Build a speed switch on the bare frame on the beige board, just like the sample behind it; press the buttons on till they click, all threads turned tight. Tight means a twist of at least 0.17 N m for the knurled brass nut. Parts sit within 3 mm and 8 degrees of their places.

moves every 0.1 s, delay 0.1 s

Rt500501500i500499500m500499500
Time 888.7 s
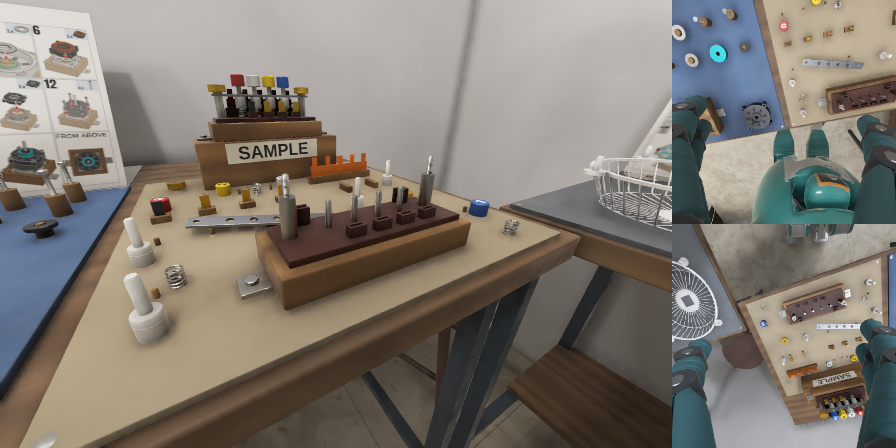C525 R530445292501600500403500477126t500425646i512574647m488574647e599409274 L453459299501600500597499522126t500575645i512426647m488426647e393415256 E487525

Rt500509500i500491500m500491500 L495500499
Rt500512500i500488500m500488500 L486500497
Rt500511500i500489500m500489500 L473500493
Rt500508499i500490499m500490499 L460500490
Rt500507500i500489500m500489500 L452500489
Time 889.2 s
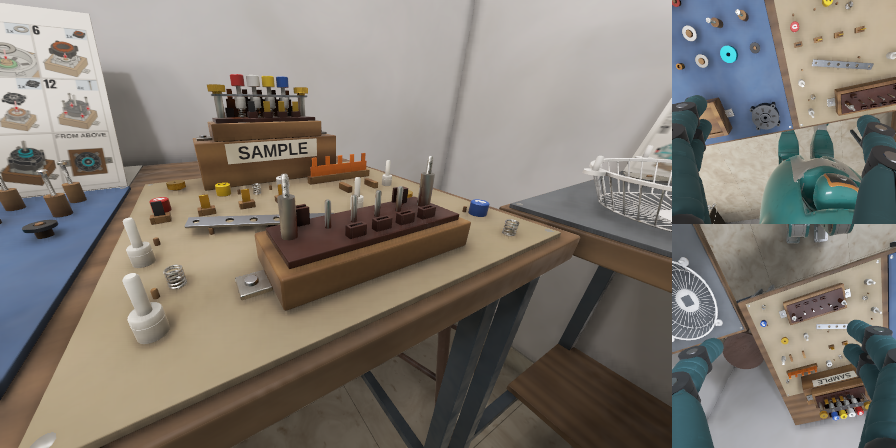C525 R530445292500600499403500477107t500437646i512561647m488561647e599409274 L444459297501600501597499522126t500575645i512426647m488426647e389417252 E487525

Rt500506500i500489500m500489500 L449500488e474511467
Rt500506500i500488500m500488500 L449500488e477510467
Rt500507500i500489500m500489500 L451499488e480511469
Rt500508500i500489500m500489500 L459500490
Rt500508500i500488500m500488500 L470501493
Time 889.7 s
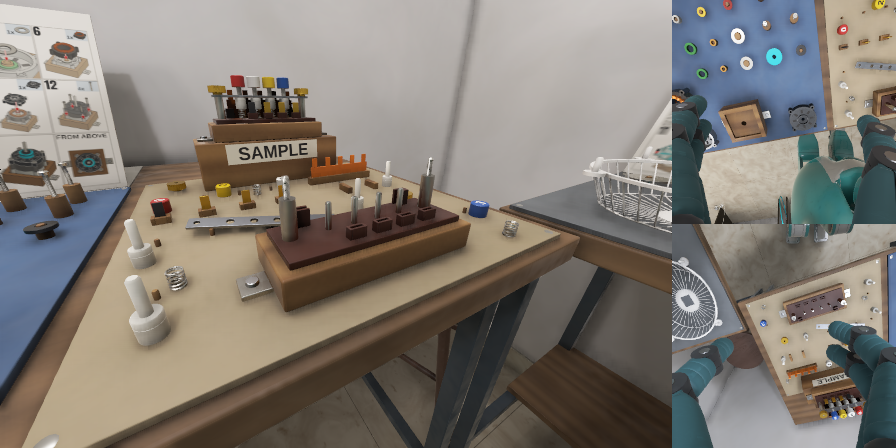C525 R530445292500600500403500477081t500447646i512545647m488545647e599409273 L418459290501600501597499522126t500575645i512426647m488426647e376423235 E487525

Rt500508500i500488500m500488500 L483500496
Rt500509500i500488500m500488500
Rt500509500i500488500m500488500
Rt500509500i500488500m500488500
Rt500512500i500487500m500487500
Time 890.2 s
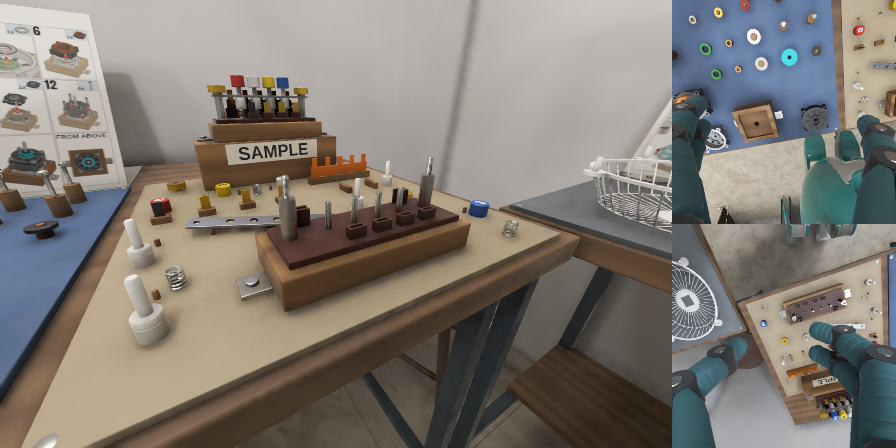C525 R530445292501600500403500477049t500461646i512526647m488526647e599409274 L412459289501600501597499522126t500575645i512426647m488426647e373426230 E487525

Rt500512500i500489500m500489500
Rt500512500i500494500m500494500 B498504507
Rt500513500i500496500m500496500 B495511520
Rt500507499i500498499m500498499 B491519534
Rt500505498i500494498m500494498 L496500498 B487526545
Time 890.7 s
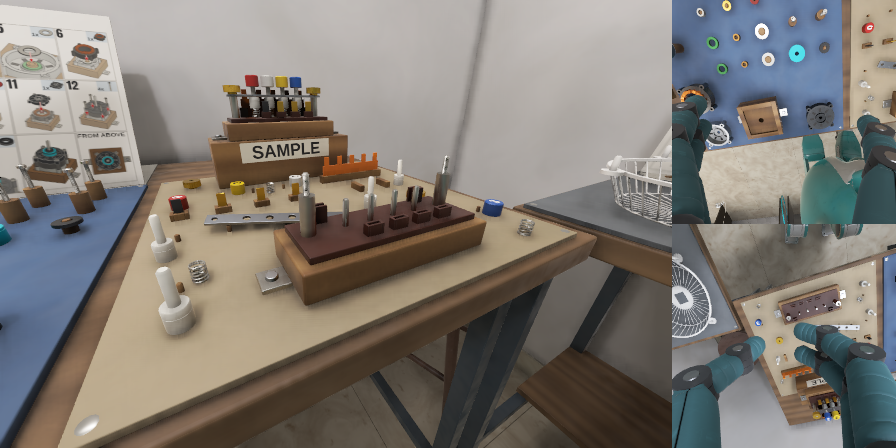C525 R530445292500600499403500477023t500477646i512516647m488516647e601409273 L412459289500600501597500522126t500575645i512426647m488426647e374425232 E487525

Rt500503500i500499500m500499500 B485529551
Rt500504499i500498499m500498499 B485530552
Rt500509497i500495498m500495498 B486527549
Rt500501500i500502500m500502500 B488522541
Rt500501500i500500501m500500501 B492515528
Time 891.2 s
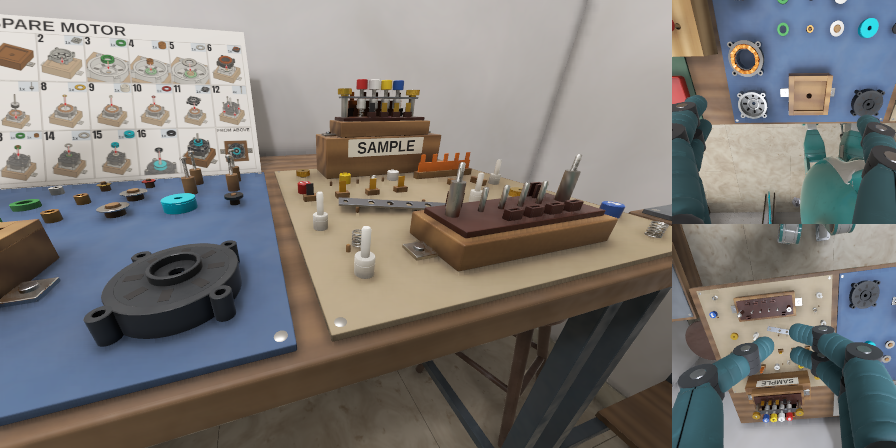C525 R530445292501600500403501477010t500484643i512511645m488511645e602409273 L412459289501600501597499523126t500575645i512426647m488426647e375426233 E487525

Rt500503500i500498500m500498500 B497507513
Rt500507498i500494498m500494498
Rt500499502i500503501m500503501
Rt500497502
Ri500506502m500506502
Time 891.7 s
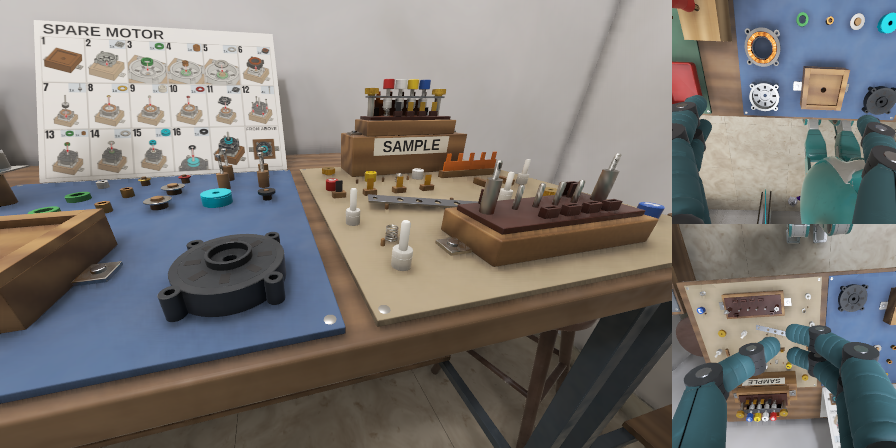C525 R530445292501600499403500477010t500485645i512513646m488513646e599409273 L412459289501600501597499522126t500575645i512426647m488426647e373426230 E487525

hold
Rt500499500
hold
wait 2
E495496
E473481
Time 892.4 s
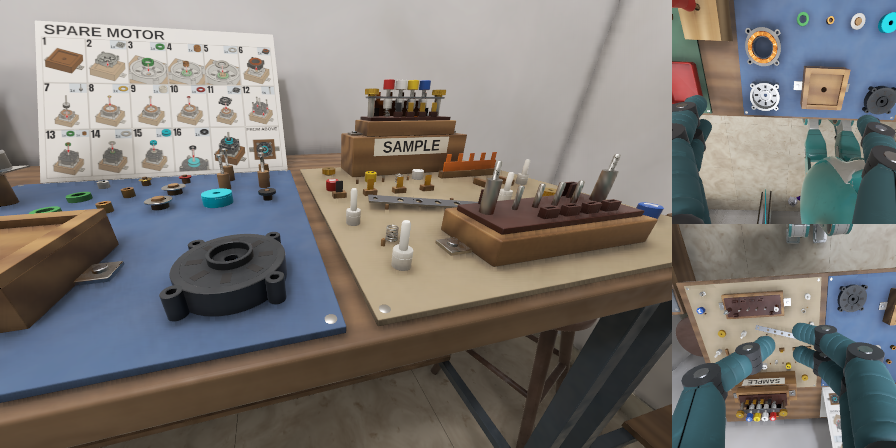C525 R530445292501600500403500477015t500484645i512515647m488515647e599409274 L412459289501600501597499522126t500575645i512426647m488426647e373426230 E487525

E442458
E412436
E396425
E401428
E426446
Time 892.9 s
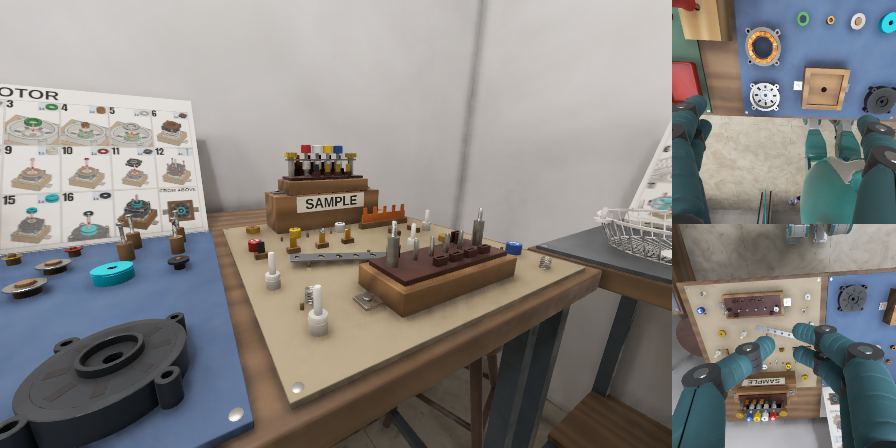C512 R509451298501600500414500449015t500483645i512515647m488515647e580414301 L397464258500600501586499551126t500575645i512426647m488426647e378431190 E469512

hold
hold
hold
hold
hold
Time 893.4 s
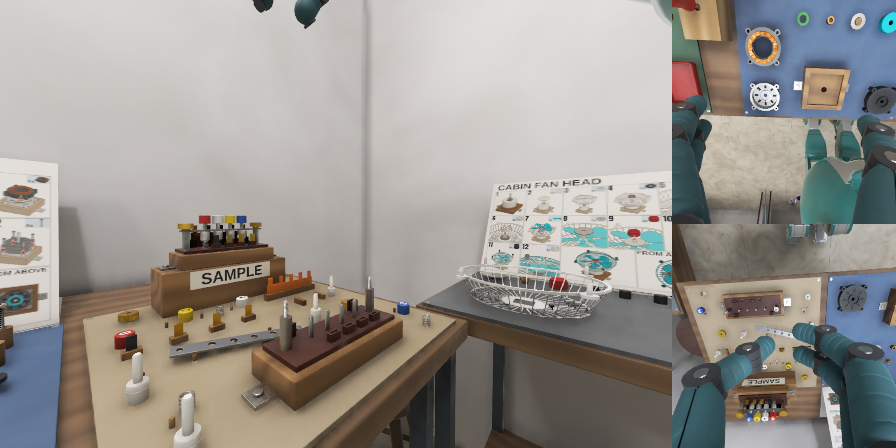C501 R490455298501600500430500428015t500483645i512515647m488515647e558419320 L392469231500600501570499572126t500575645i512426647m488426647e391436161 E454501

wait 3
R501500502
R502500504501500500500
R503499508502501501500e506499498
R504499511502501501500e509499497
R506499513502501501500e511500497
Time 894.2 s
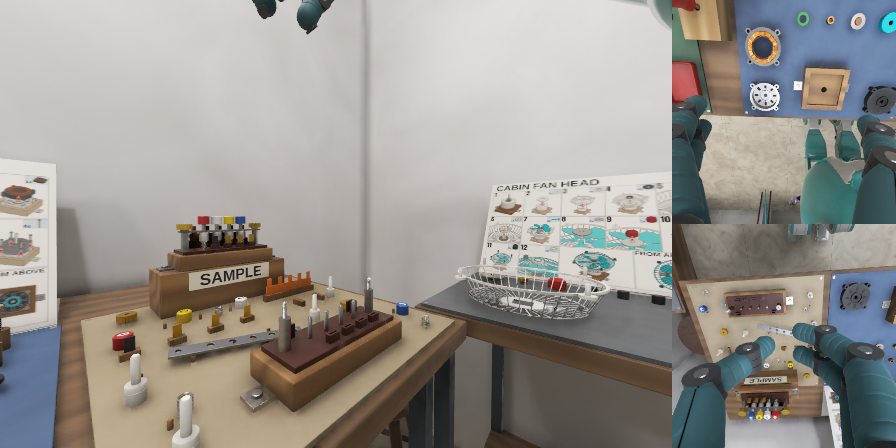C501 R490455300500600501430501429015t500483645i512515647m488515647e559419319 L392469231500600501570499572126t500575645i512426647m488426647e391436161 E454501

R508499516503501501500e513500498
R510499519504502501500e515501497
R511499521504502501500e516502497
R513500523503501501500e517504498
R515500525503501502500e520504498
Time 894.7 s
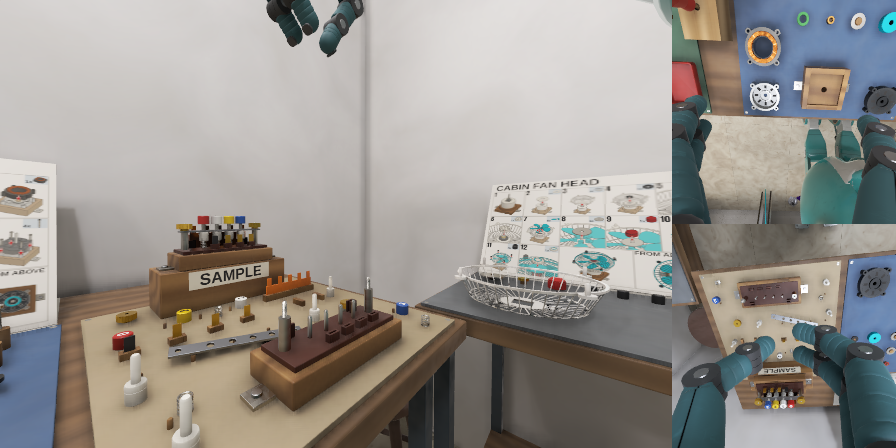C501 R496454310498600507428504431015t500483645i512515647m488515647e568420318 L392469231500600501570499572126t500575645i512426647m488426647e391436161 E454501

R517501526503501502500e520506498
R518502527503501501500e520508499
R518504527502500501500e519510500
R519506527e519511500
R519509526501499501500e518513502
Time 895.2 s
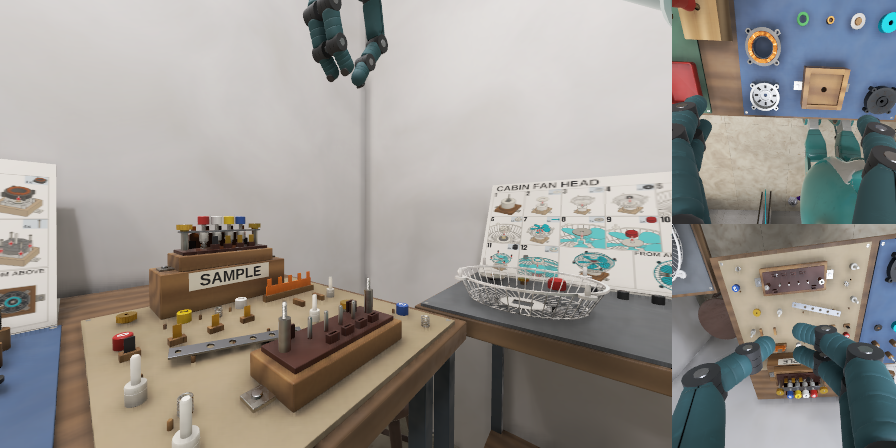C501 R504455324495599511427504432015t500483645i512515647m488515647e577423318 L392469231500600501570499572126t500575645i512426647m488426647e391436161 E454501

R518511525501498501500e517515503
R517513523500497500500e515516504
R515515522499496500500e512516505
R513516520498495500500e510516506
R510518518498494499500e507517508
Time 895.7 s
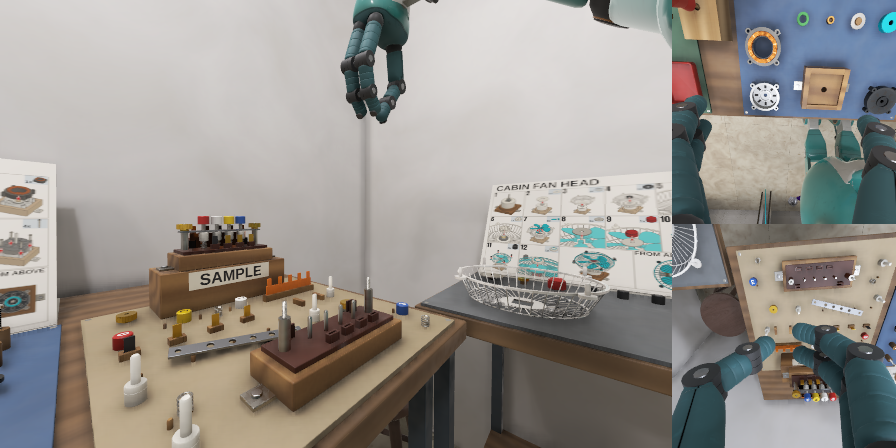C501 R514463338493599510431502428015t500483645i512515647m488515647e587434320 L392469231500600501570499572126t500575645i512426647m488426647e391436161 E454501

R507520516498493499500e504517509
R505520514498492499500e503516508
R503520511499492498500e501515509
R500520509499491498500e498514510
R498519508498491498500e497513510
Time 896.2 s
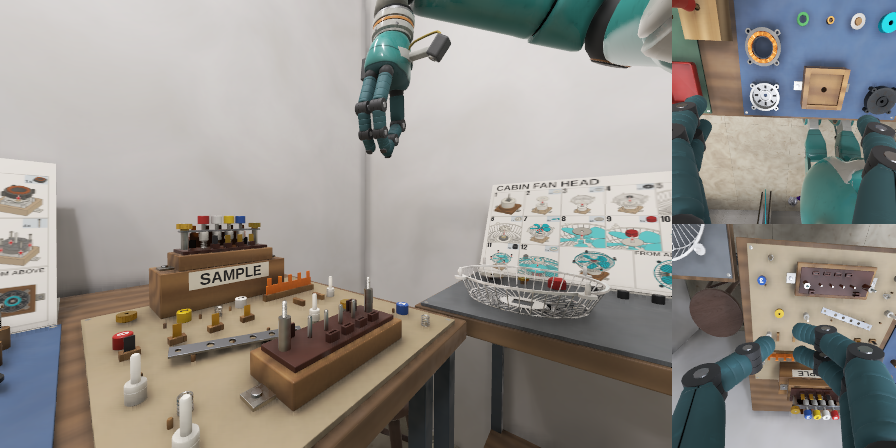C501 R517472345493600505441500420015t500483645i512515647m488515647e588441324 L392469231500600501570499572126t500575645i512426647m488426647e391436161 E454501

R497518507498491498500e495512510
R496515505499491498500
R495514503500491498500
R495513502499492498500
R495511502499493498500e493506507
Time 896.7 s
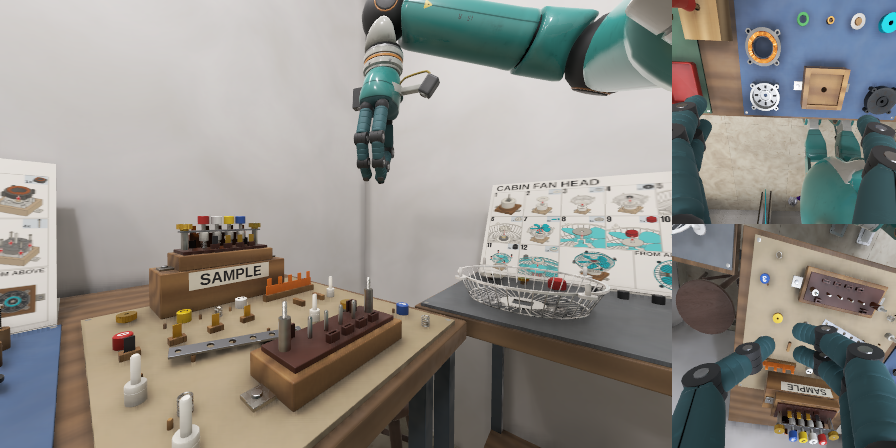C501 R516481348496600501455499411015t500483645i512515647m488515647e586447329 L392469231500600501570499572126t500575645i512426647m488426647e391436161 E454501

R495509502500493498500e493504506
R495507501500494498500e494503505
R496506500500496499500
R497504501500497499500
R499502500500498499500
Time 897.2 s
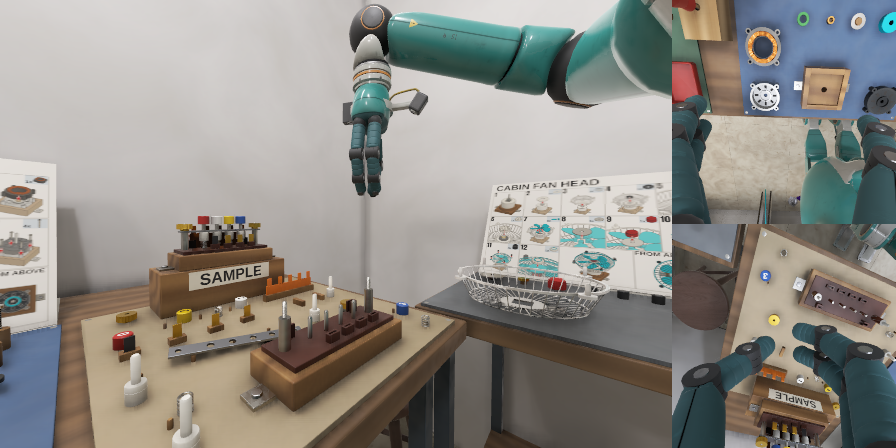C501 R513486349500600500466500406015t500483645i512515647m488515647e582450333 L392469231500600501570499572126t500575645i512426647m488426647e391436161 E454501

R500501500500499500500
R500500500
hold
hold
R504507498
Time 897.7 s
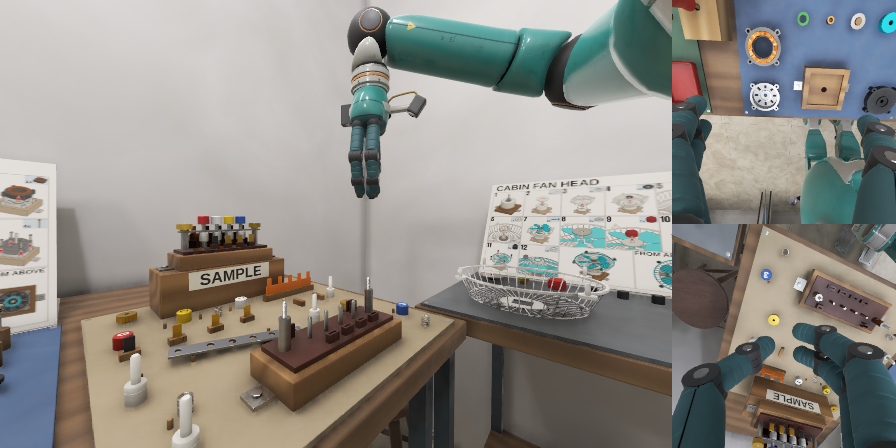C501 R513486349500600500468500405015t500483645i512515647m488515647e582450333 L392469231500600501570499572126t500575645i512426647m488426647e391436161 E454501

R510516496
R519528493
R524537491
R527542490e524480469
R528543490
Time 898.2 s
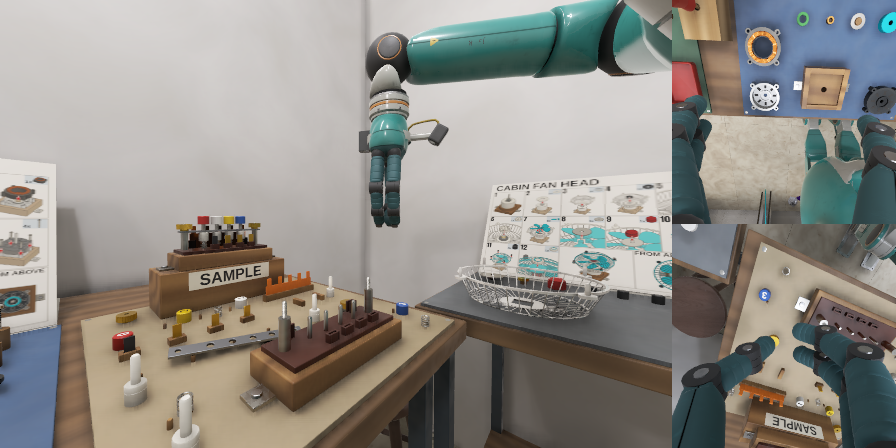C501 R523502345500600500467500405015t500483645i512515647m488515647e593441321 L392469231500600501570499572126t500575645i512426647m488426647e391436161 E454501

R525543491
R521542492
R513535495500499500500
R506524498
R501512499
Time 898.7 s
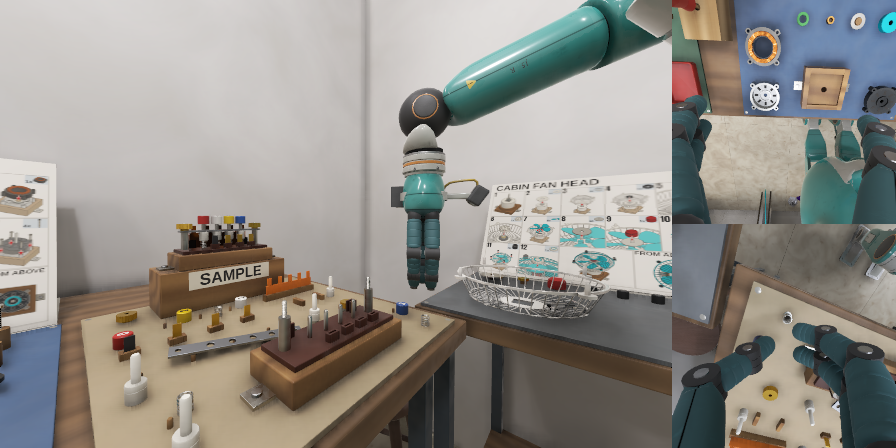C501 R532522341500600500468500405015t500483645i512515647m488515647e596437314 L392469231500600501570499572126t500575645i512426647m488426647e391436161 E454501

R500504500
hold
hold
R501506499
R502513499
R502519499
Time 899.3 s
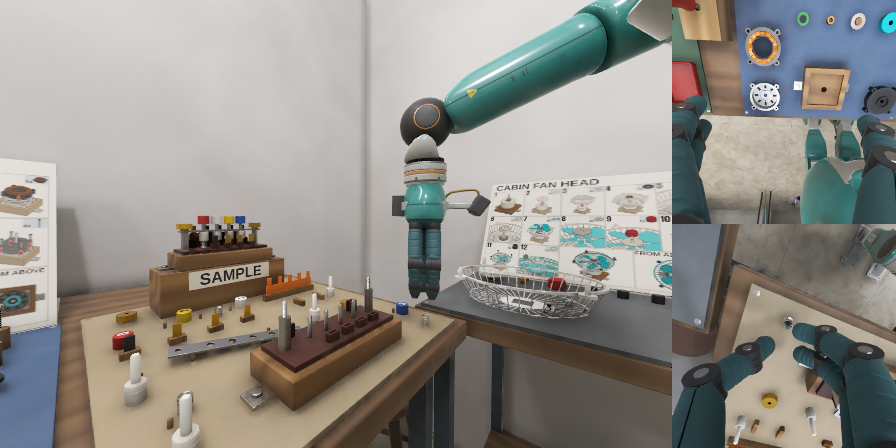C501 R533525341500600500468500405015t500483645i512515647m488515647e596437315 L392469231500600501570499572126t500575645i512426647m488426647e391436161 E454501

R501520499500501500500
R500517500
R500512500
hold
hold
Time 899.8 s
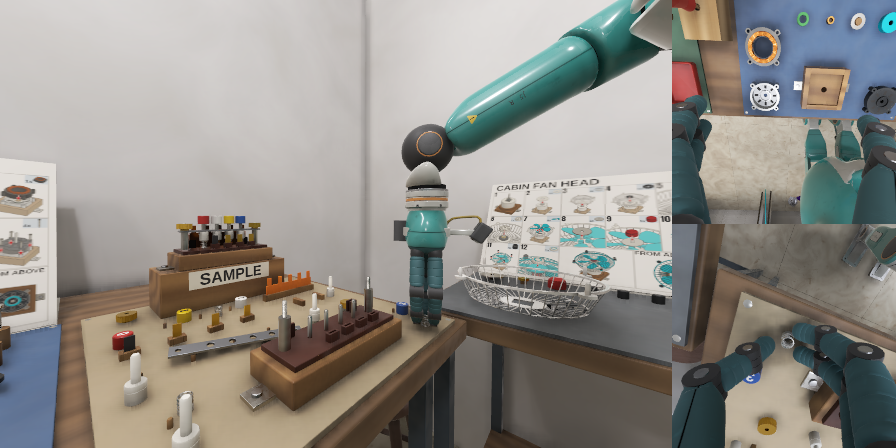C501 R533533341500600500467500406015t500483645i512515647m488515647e595439318 L392469231500600501570499572126t500575645i512426647m488426647e391436161 E454501

R500500500
hold
Rt500504500i500495500m500495500
Rt500505500
Ri500495500m500495500
Rt500505500i500494500m500494500
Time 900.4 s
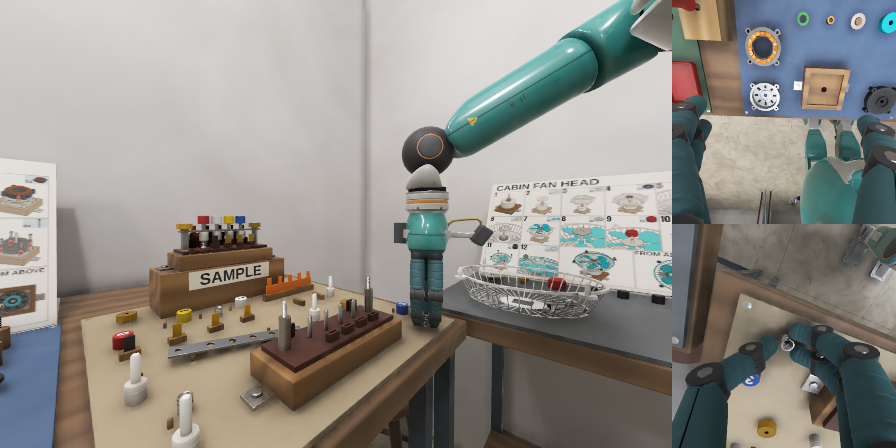C501 R533533341500600500467500406007t500488645i512511647m488511647e594439318 L392469231500600501570499572126t500575645i512426647m488426647e391436161 E454501

Rt500505500i500494500m500494500
Rt500505500i500494500m500494500
Rt500501499i500499499m500498499
hold
R500499500
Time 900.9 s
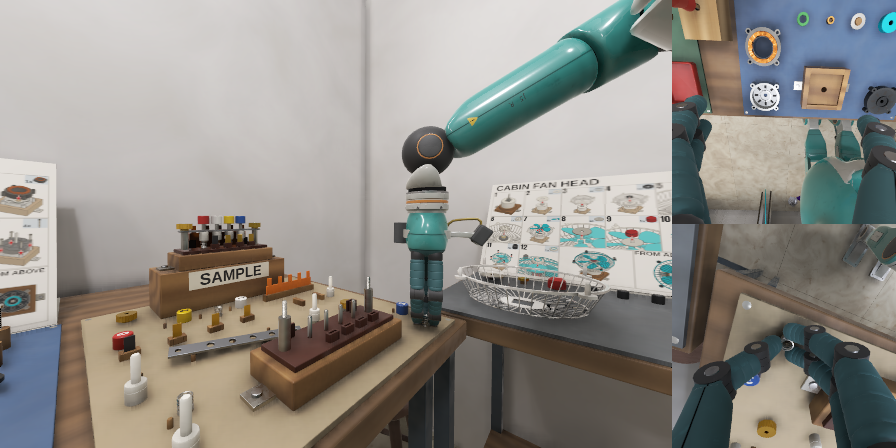C501 R533533341500600500467500406002t500489646i512508647m488508647e594439318 L392469231500600501570499572126t500575645i512426647m488426647e391436161 E454501

R500492500500498500500
R500483500500495500500
R500469500500487499500e508495489
R497458498500478500500e509496488
R484460490500472500500
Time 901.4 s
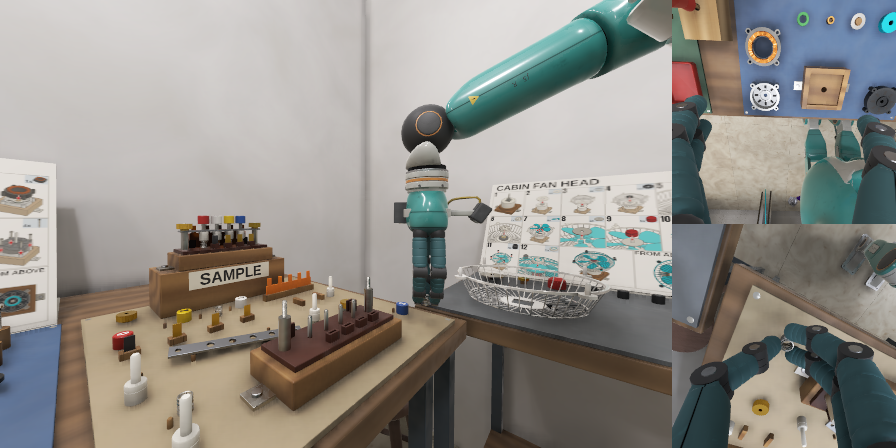C501 R533523341500600500481500402002t500489645i512508647m488508647e596437315 L392469231500600501570499572126t500575645i512426647m488426647e391436161 E454501

R470470481500470500500
R459485474500469499500
R455495472500469500500
R454500471500469500500
R454501470500470500500
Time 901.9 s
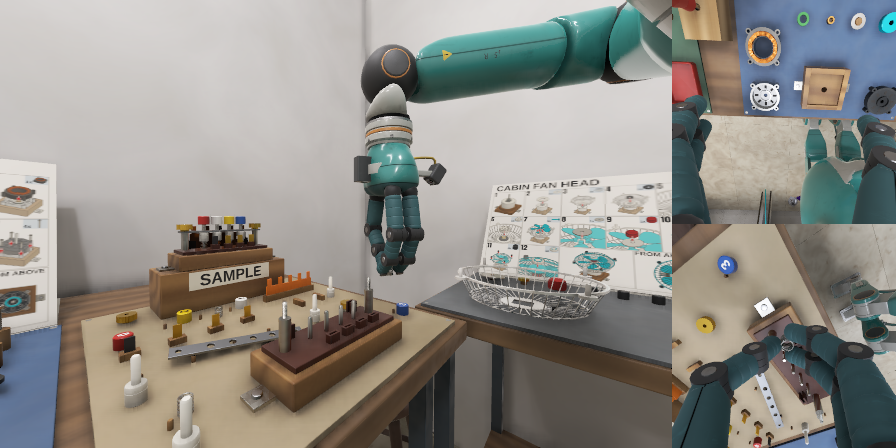C501 R514513329500600501537500407002t500489645i512508647m488508647e590445325 L392469231500600501570499572126t500575645i512426647m488426647e391436161 E454501

R454501471500471500500
R457503473499472500500e442532531
R468508480499478500500
R481511488500486501500
R492508495500494501500
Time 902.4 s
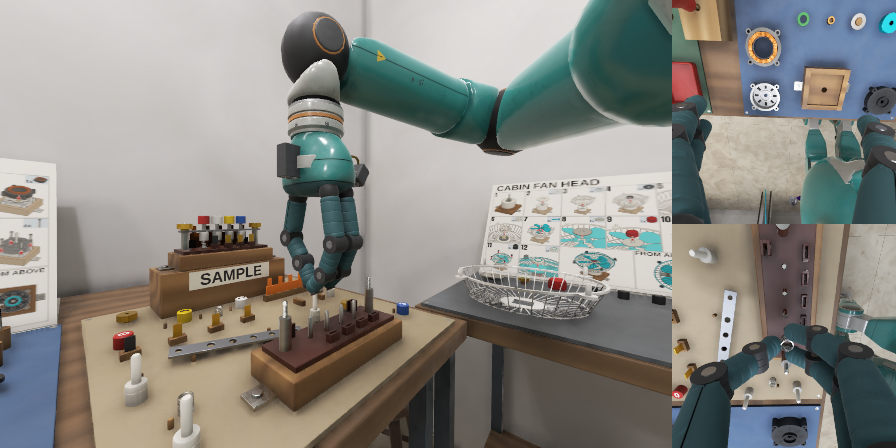C501 R494515316501600500576500435002t500489645i512508647m488508647e563463344 L392469231500600501570499572126t500575645i512426647m488426647e391436161 E454501

hold
R500500500
hold
hold
R500502500
R500505500
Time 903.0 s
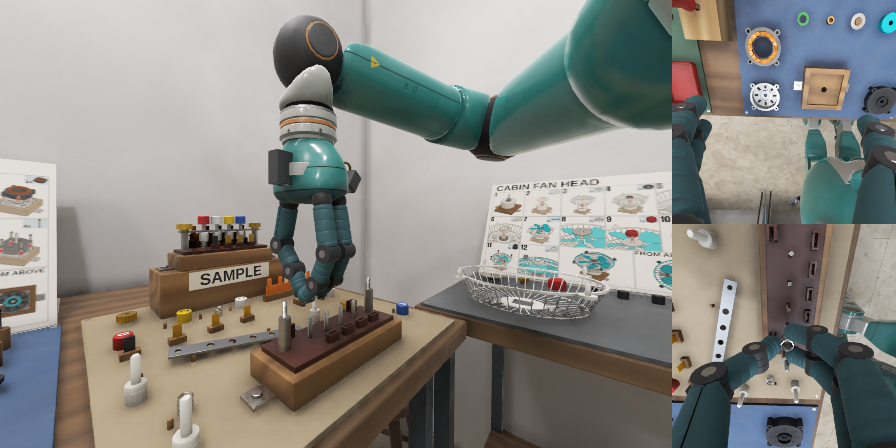C501 R492516315500600500578500437002t500489645i512508647m488508647e561465345 L392469231500600501570499572126t500575645i512426647m488426647e391436161 E454501

R500506499
R501506499
R501506500499500499500
R500505501
R500504500
